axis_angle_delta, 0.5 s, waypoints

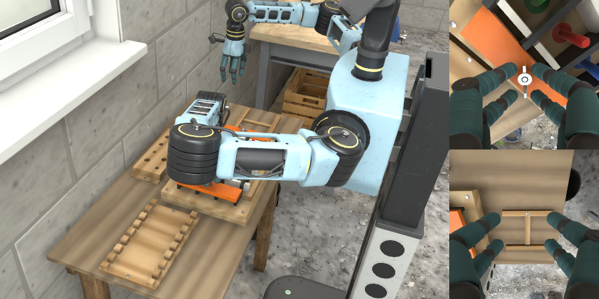R 484 -340 140, 0 0 -100, 0 -100 0, 50, tips 19 -34 131, 19 33 131, -19 33 131, -19 -34 131. L 383 101 62, 0 0 -100, -68 -73 0, 15, tips 19 15 130, 19 -16 131, -19 -16 131, -19 16 131. Base. Camera 38 969 836, 27 -76 -59, -93 -36 4

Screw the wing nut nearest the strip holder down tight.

right gripper: 5.1; thumb: 0.0 0.0 0.0; index: 0.0 0.0 0.0; middle: 0.0 0.0 0.0; ring: 0.0 0.0 0.0
left position: 1.5 1.2 2.1; rotation: 0.84 -0.36 0.40 0.1; gripper: 1.5; thumb: 0.0 0.0 0.1; index: 0.0 0.0 0.0; middle: 0.0 0.0 0.0; ring: 0.0 0.1 0.0
base: 0.0 0.0 0.0
